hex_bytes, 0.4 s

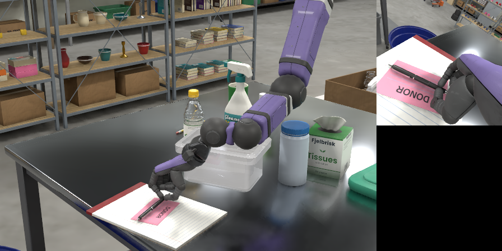R -72 686 1305, -15 96 -22, -84 0 54, 0, tips 18 38 104, 19 55 104, 6 33 76, -8 29 69, -17 31 62. Base. Camera 705, 0 34 94, 100 1 0

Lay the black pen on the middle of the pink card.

7E17FE8737FF7D8805FFF800800800800800800800800800800800800800800800800800800
